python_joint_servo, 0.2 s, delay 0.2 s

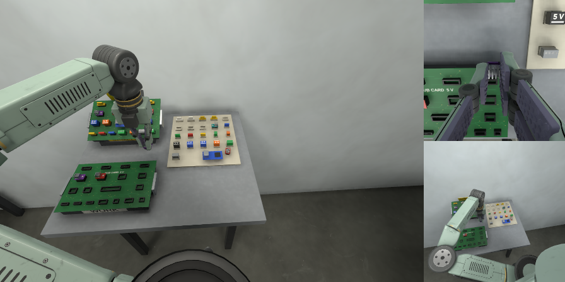R joints -66 108 83 109 72 90 -31, 683 71 100, 1 0 -100, -22 -97 -1, 12. Torso joints 617. Base. Camera 234 -21 528, 67 -18 -72, -26 -96 0
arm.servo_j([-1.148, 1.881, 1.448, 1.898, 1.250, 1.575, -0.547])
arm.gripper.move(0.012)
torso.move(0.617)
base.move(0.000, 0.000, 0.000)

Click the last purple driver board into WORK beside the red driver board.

arm.servo_j([-1.406, 1.843, 1.418, 2.012, 1.259, 1.585, -0.419])
arm.gripper.move(0.000)
